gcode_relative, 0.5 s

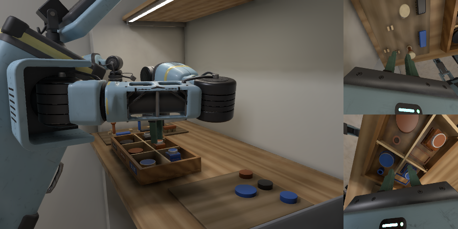R 403 -114 105, 0 1 -100, 85 53 1, 36. L 491 353 155, 0 0 -100, -64 -77 0, 24. Base. Camera -85 -843 358, 59 78 -19, 79 -61 -4

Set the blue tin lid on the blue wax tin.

T1 G91 G1 X20.3 Y-109.8 Z-9.4
